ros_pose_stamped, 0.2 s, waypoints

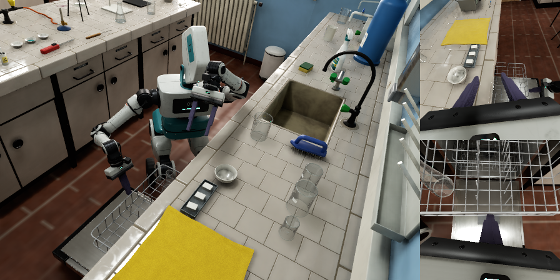R 462 -370 558, 33 25 -91, 60 -80 0, 0. L 588 -90 1028, 60 -38 -71, -53 -85 0, 64. Camera 1470 -378 1766, -71 28 -64, 27 96 12
right_pose: {position: {x: 0.4622, y: -0.3700, z: 0.5585}, orientation: {x: -0.928, y: -0.308, z: -0.199, w: 0.068}}
right_gripper: {position: 0.0000}
left_pose: {position: {x: 0.5880, y: -0.0904, z: 1.0276}, orientation: {x: 0.888, y: -0.256, z: 0.368, w: 0.106}}
left_gripper: {position: 0.0635}

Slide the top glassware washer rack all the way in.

right_pose: {position: {x: 0.4861, y: -0.3454, z: 0.5563}, orientation: {x: -0.925, y: -0.302, z: -0.218, w: 0.072}}
left_pose: {position: {x: 0.5882, y: -0.0905, z: 1.0272}, orientation: {x: 0.888, y: -0.257, z: 0.368, w: 0.106}}
